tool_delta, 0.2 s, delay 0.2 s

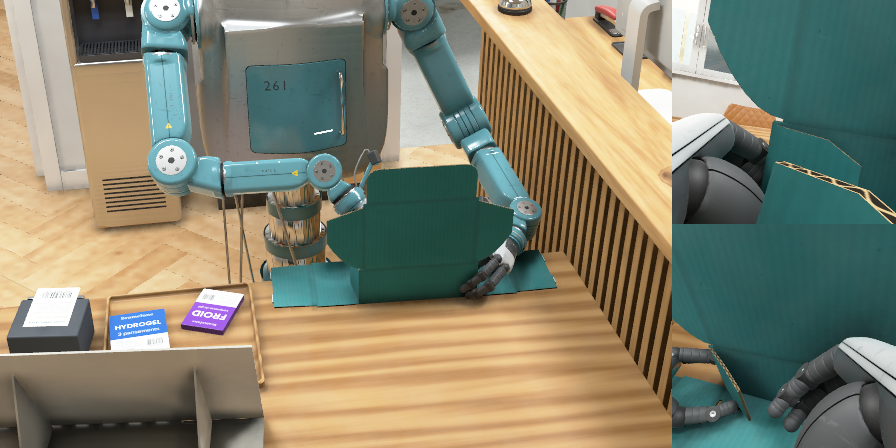R 127 1046 1619, 68 69 23, 17 15 -97, 30, tips 15 24 124, 22 70 126, 4 69 125. L 225 1098 1577, -78 47 -41, -25 36 90, 23, tips 20 -33 123, 21 -71 125, 4 -71 125. Base. Camera 1913, -1 52 85, 100 1 0

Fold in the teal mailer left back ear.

R505486474510525482501t500500500i500500500m500501500 L498503503500500500508t495508502i500501500m500500500 B500500500
